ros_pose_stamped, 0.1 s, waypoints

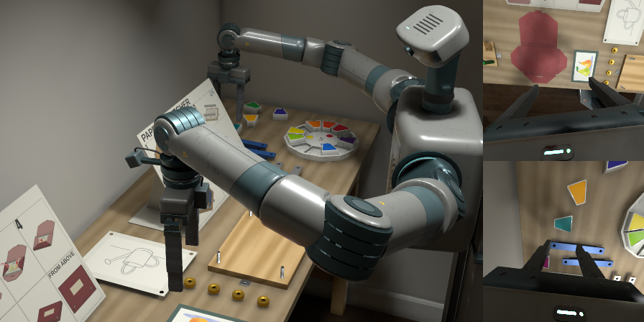R 605 -627 88, 0 1 -100, -96 27 0, 65. L 516 422 278, 0 0 -100, 0 -100 0, 128. Base. Camera 272 1458 1052, 12 -87 -47, -99 -14 2
right_pose: {position: {x: 0.6049, y: -0.6274, z: 0.0879}, orientation: {x: -0.603, y: 0.798, z: 0.002, w: 0.004}}
right_gripper: {position: 0.0648}
left_pose: {position: {x: 0.5156, y: 0.4224, z: 0.2781}, orientation: {x: 1.000, y: 0.001, z: -0.001, w: 0.001}}
left_gripper: {position: 0.1280}
base: {forward: 0.0000, left: 0.0000, turn_left: 0.000}

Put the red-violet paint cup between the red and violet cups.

right_pose: {position: {x: 0.6036, y: -0.6277, z: 0.0890}, orientation: {x: -0.609, y: 0.793, z: 0.001, w: 0.004}}
left_pose: {position: {x: 0.5157, y: 0.4223, z: 0.2782}, orientation: {x: 1.000, y: 0.001, z: -0.001, w: 0.001}}
base: {forward: 0.0093, left: -0.0103, turn_left: 0.058}
